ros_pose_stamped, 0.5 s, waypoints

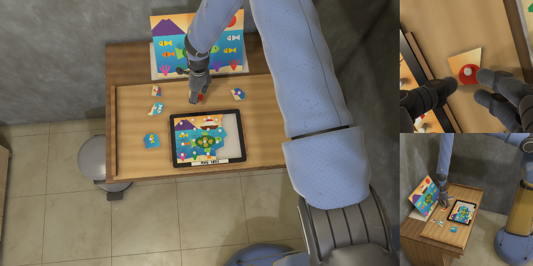R 238 -854 65, 0 0 -100, -47 -88 0, 22, tips 0 -23 176, 15 22 178, -15 21 178. Base. Camera 322 -210 1348, -5 -35 -94, -99 14 0
pose: {position: {x: 0.2383, y: -0.8540, z: 0.0648}, orientation: {x: -0.970, y: 0.241, z: -0.001, w: 0.002}}
gripper: {position: 0.0222}
thumb: {thumb_x: 0.0000, thumb_y: -0.0231, thumb_z: 0.1762}
index: {index_x: 0.0152, index_y: 0.0219, index_z: 0.1781}
middle: {middle_x: -0.0152, middle_y: 0.0214, middle_z: 0.1779}
base: {forward: 0.0000, left: 0.0000, turn_left: 0.000}

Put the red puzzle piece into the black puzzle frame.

pose: {position: {x: 0.2421, y: -0.8564, z: 0.0409}, orientation: {x: -0.970, y: 0.243, z: -0.003, w: 0.002}}
gripper: {position: 0.0052}
thumb: {thumb_x: 0.0000, thumb_y: -0.0149, thumb_z: 0.1761}
index: {index_x: 0.0152, index_y: 0.0121, index_z: 0.1781}
middle: {middle_x: -0.0152, middle_y: 0.0118, middle_z: 0.1779}
base: {forward: -0.0001, left: 0.0001, turn_left: 0.001}
